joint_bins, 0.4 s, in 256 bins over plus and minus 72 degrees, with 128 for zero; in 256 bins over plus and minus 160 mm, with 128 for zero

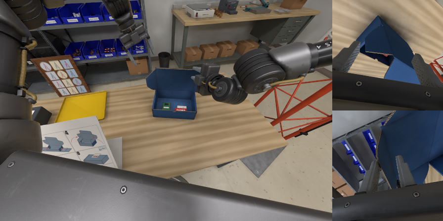R joints 115 21 -116 130 -39 -61 74, 568 -40 260, 84 43 -33, -35 -2 -94, 31. L joints 120 24 -117 69 -70 44 -2, 632 213 275, 2 -35 -94, 62 -74 28, 96. Torso joints 673. Base. Head 10 54. Camera 122 13 560, 59 10 -80, 17 -98 0

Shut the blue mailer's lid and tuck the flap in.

145 129 131 138 111 152 157 88 128 128 128 129 128 128 128 222 129 128 128 128 128 128
